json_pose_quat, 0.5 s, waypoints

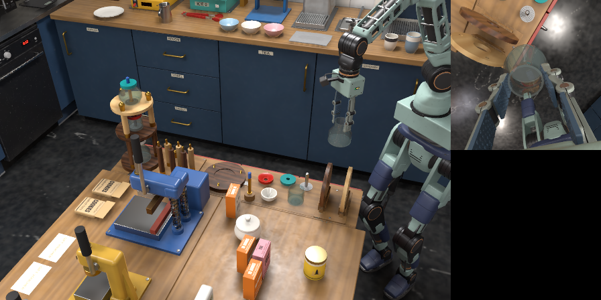R 479 -19 281, 0 0 -100, -10 -100 0, 48. Base. Camera 1481 930 1172, -40 -69 -60, -86 51 -3
{"arm": {"position": [0.479, -0.019, 0.281], "rotation": [0.000, 0.999, -0.048, -0.001], "gripper": 0.048}, "base": [0.000, 0.000, 0.000]}

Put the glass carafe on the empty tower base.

{"arm": {"position": [0.479, -0.019, 0.282], "gripper": 0.039}, "base": [0.020, -0.062, 0.075]}
